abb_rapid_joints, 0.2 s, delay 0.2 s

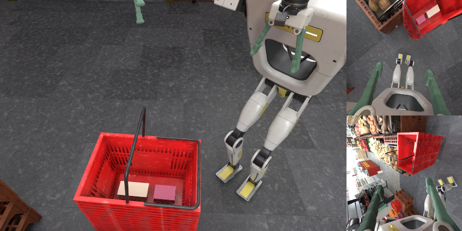R joints 47 96 11 100 -82 48 146, 456 -492 1302, 35 67 -66, -33 -57 -75, 124. L joints 163 14 -88 117 -77 47 -160, 351 55 1287, 0 0 -100, 0 -100 0, 124. Torso joints 484. Camera 1000 290 1669, -48 -51 -72, -73 68 0
T_ROB_R: MoveAbsJ [46.5,96.3,10.5,100.0,-82.0,47.6,146.3], vmax, fine, tool0;
T_ROB_R: g_MoveTo 124.0;
T_ROB_L: MoveAbsJ [162.9,13.6,-88.2,117.1,-76.8,47.0,-159.8], vmax, fine, tool0;
T_ROB_L: g_MoveTo 124.0;
Set_torso [484.5];

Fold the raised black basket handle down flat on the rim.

T_ROB_R: MoveAbsJ [56.4,88.0,1.1,99.0,-80.7,46.4,146.7], vmax, fine, tool0;
T_ROB_L: MoveAbsJ [162.7,13.6,-88.2,117.2,-76.7,46.9,-159.8], vmax, fine, tool0;
Set_torso [485.6];
